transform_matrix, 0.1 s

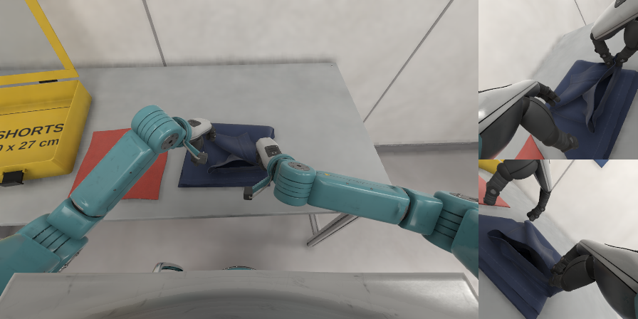R 442 -64 76, 25 5 -97, 96 15 26, 0, tips 14 37 125, 22 49 125, 3 48 126. L 467 100 102, 0 0 -100, -93 36 1, 78, tips 15 -1 124, 21 -93 126, 4 -93 125. Base. Head 0 58. Camera 119 0 603, 53 0 -85, 0 -100 0
right matrix: -0.156 0.955 0.252 0.442 0.988 0.149 0.046 -0.064 0.006 0.256 -0.967 0.076; gripper: 0.000; thumb: 0.014 0.037 0.125; index: 0.022 0.049 0.125; middle: 0.003 0.048 0.126
left matrix: -0.357 -0.934 -0.005 0.467 -0.934 0.357 0.005 0.100 -0.003 0.006 -1.000 0.102; gripper: 0.078; thumb: 0.015 -0.001 0.124; index: 0.021 -0.093 0.126; middle: 0.004 -0.093 0.125
base: 0.000 0.000 0.000
head: -0.001 1.012

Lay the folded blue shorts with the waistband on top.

right matrix: -0.199 0.909 0.365 0.430 0.980 0.184 0.076 -0.065 0.002 0.373 -0.928 0.072; thumb: 0.019 0.075 0.106; index: 0.017 0.024 0.112; middle: 0.005 0.035 0.118
left matrix: -0.356 -0.934 -0.004 0.467 -0.934 0.356 0.005 0.100 -0.003 0.006 -1.000 0.102
